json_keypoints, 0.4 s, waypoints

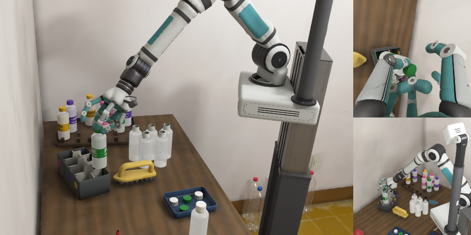R 627 402 252, 38 58 -71, 92 -28 27, 50, tips 0 -20 145, 55 -17 147, 34 46 146, -13 17 148, 20 7 93. Base. Camera 226 1565 854, 11 -90 -41, -99 -15 6
{"arm": {"points": [580.6, 331.5, 338.2, 594.6, 411.4, 243.1, 658.9, 391.9, 261.8], "thumb": [0.0, -19.8, 145.1], "index": [54.8, -17.5, 147.1], "middle": [33.6, 46.2, 146.4], "ring": [-13.0, 17.3, 147.7], "little": [20.0, 6.6, 93.2]}, "base": [0.0, 0.0, 0.000]}

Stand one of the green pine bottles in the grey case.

{"arm": {"points": [580.2, 330.8, 292.1, 601.2, 408.2, 198.7, 651.8, 393.4, 213.9], "thumb": [0.0, -11.3, 140.5], "index": [54.8, -17.6, 147.2], "middle": [33.3, 45.7, 146.3], "ring": [-5.7, 5.5, 141.2], "little": [20.1, 6.6, 93.0]}}
